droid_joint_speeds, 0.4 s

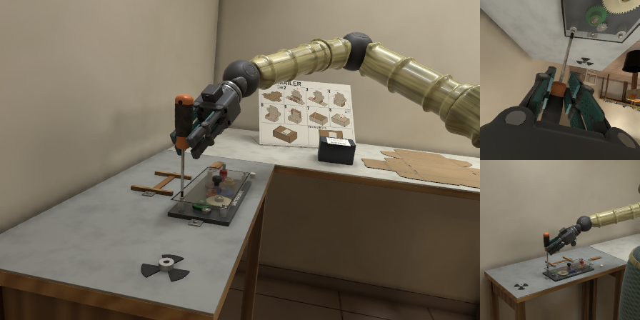R joints 123 50 56 110 -37 -23 -41, 776 -72 147, 33 78 -53, -92 39 0, 26. Torso joints 451. Base. Camera 623 590 293, 7 -97 -25, -99 -10 9

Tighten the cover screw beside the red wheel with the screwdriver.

[-0.03, 0.01, 0.06, -0.03, 0.04, -0.07, -0.06, 1.00, 0.004, 0.000, 0.000, 0.000]
